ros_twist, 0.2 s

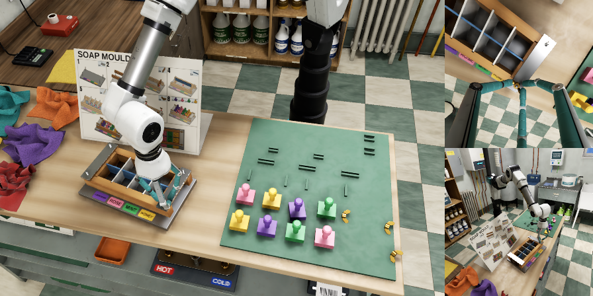R 104 -841 83, 0 -1 -100, 91 41 -1, 19, tips 0 -20 200, 13 8 199, -2 12 197. Base. Camera 622 -1063 914, -49 42 -76, 70 71 -6

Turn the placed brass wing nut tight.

twist: {linear: {x: -0.004, y: 0.011, z: -0.002}, angular: {x: 0.03, y: -0.01, z: 0.15}}
gripper: {position: 0.020}
thumb: {thumb_x: 0.000, thumb_y: -0.005, thumb_z: -0.001}
index: {index_x: 0.008, index_y: 0.006, index_z: 0.002}
middle: {middle_x: -0.006, middle_y: -0.004, middle_z: 0.001}
cmd_vel: {linear: {x: 0.000, y: 0.000}, angular: {z: 0.00}}
